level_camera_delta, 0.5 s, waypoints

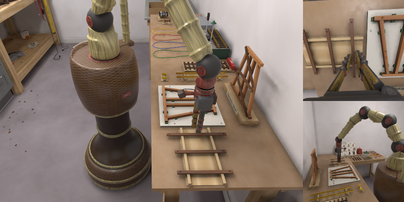R 187 628 615, 1 100 0, -1 0 100, 17. Camera 690, 0 63 78, 100 1 0

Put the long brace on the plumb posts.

R499528498500500500500
